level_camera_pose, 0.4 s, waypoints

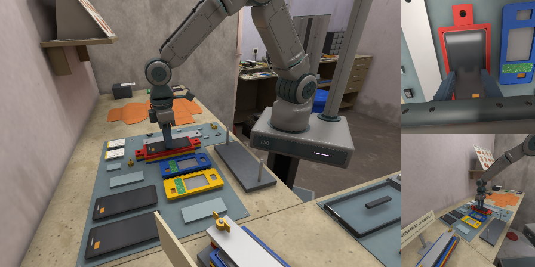R -123 322 562, 1 100 0, 32 0 -95, 45. Base. Camera 371, -2 47 88, 100 4 0
R469581390501600500532500405045 B500500500

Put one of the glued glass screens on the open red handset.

R469582390
